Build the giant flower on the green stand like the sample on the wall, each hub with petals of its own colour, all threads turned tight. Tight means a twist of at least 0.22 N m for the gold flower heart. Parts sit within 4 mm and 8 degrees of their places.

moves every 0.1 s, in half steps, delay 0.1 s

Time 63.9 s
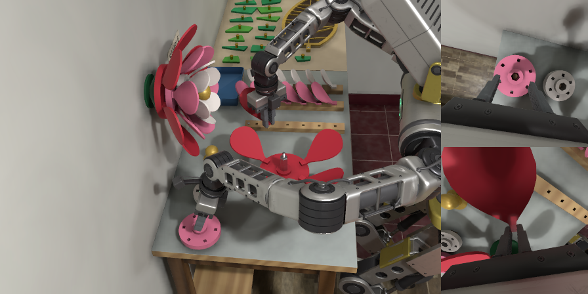C544 R517743519501600498590500544012e568671568 L463756446467594505515500599060e532686396

R536452381502580500500 L493524503
R534460389500576500500 L496514499
R526486420500556500500 L498506500
R514514452500534500500 L498504500
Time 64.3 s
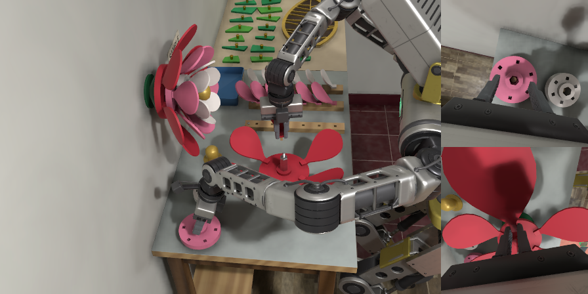C544 R524736497500600499600500493012e567662553 L462759446466594505515500599060e531687397

R505536478498516500500e492504478
R501544494 L500500500
R500532500
R500516502
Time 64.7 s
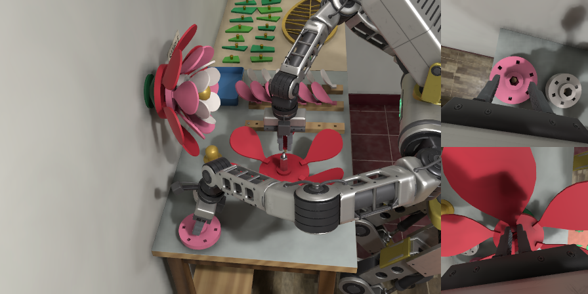C544 R525743494500600499599500486012e566664550 L462759446466594505515500599060e531688397

R500506502
hold
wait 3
R500502500
R500506502
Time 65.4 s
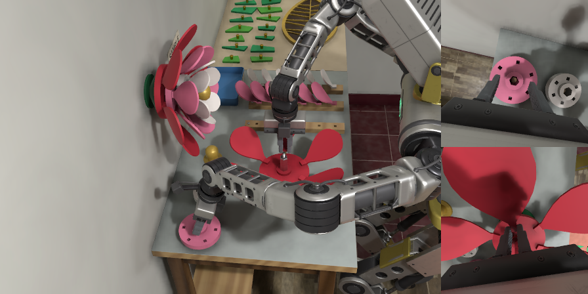C544 R525744494500600499599500486012e565664550 L462759446466594505515500599060e531688397

R500510502
R500510500
R500510500
R500510500
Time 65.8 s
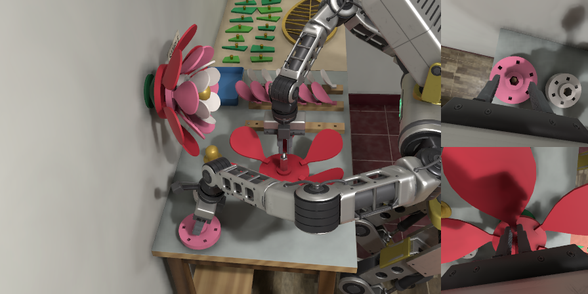C544 R525746494500600498599500486012e565665550 L462759446466594505515500599060e531688397

R500510500
R500510500
R500510500
R500510500
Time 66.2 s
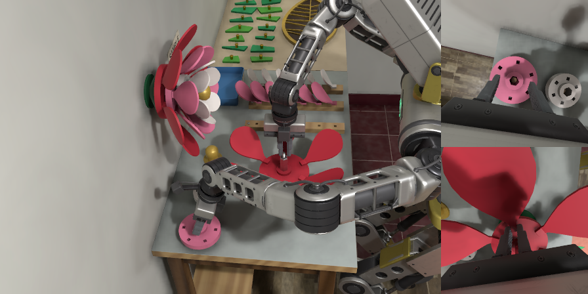C544 R525748494500600499599500486012e564666550 L462759446466594505515500599060e531688397

R500510500
R500510500
hold
R500502500
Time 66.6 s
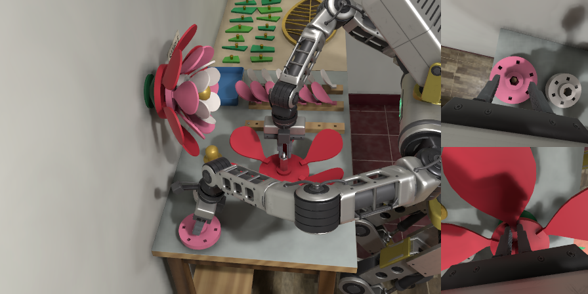C544 R525750494500600498599500486012e564667550 L462759446466594505515500599060e531688397

hold
hold
L496512501500498500500
L491522502
L493526503
